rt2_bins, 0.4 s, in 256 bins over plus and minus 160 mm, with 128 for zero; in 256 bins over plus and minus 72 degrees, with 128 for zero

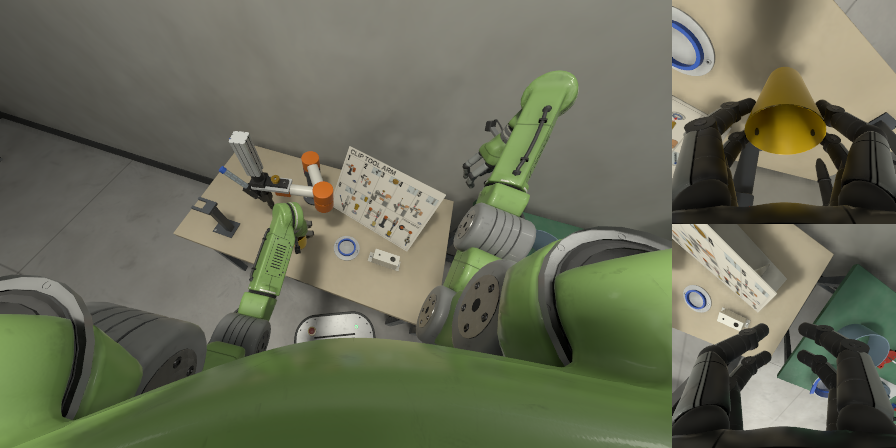R 482 -463 1127, 0 0 -100, 9 -100 0, 32, tips 18 -24 147, 18 24 146, -18 24 146, -18 -24 146. L 465 112 878, 25 5 -97, -13 99 2, 64, tips 19 42 146, 18 -39 146, -18 -39 146, -18 42 146. Base. Camera 96 -7 1660, 45 -4 -89, -9 -100 0

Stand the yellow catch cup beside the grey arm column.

0 128 128 128 128 128 128 189 128 128 128 128 128 128 128 128 128 128 128 128 116 49 130 127 127 102 155 128 128 128 128 128 128 128 128 128 128 128 128 128 128 128
